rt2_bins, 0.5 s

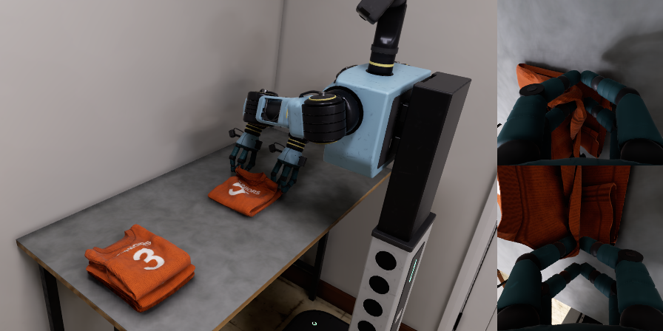R 304 -8 47, 0 45 -89, 0 -89 -45, 0, tips 19 -10 130, 19 6 128, -19 6 129, -19 -6 129. L 479 -7 46, 0 46 -89, 0 -89 -46, 0, tips 19 8 130, 19 -7 131, -19 -8 130, -19 10 130. Base. Camera -323 1072 747, 51 -73 -45, -79 -61 8

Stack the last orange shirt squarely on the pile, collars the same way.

0 128 125 130 128 128 128 201 128 119 130 128 139 131 128 139 130 128 118 130 128 125 129 127 128 127 206 128 134 128 128 122 128 128 123 128 128 133 128 128 128 128
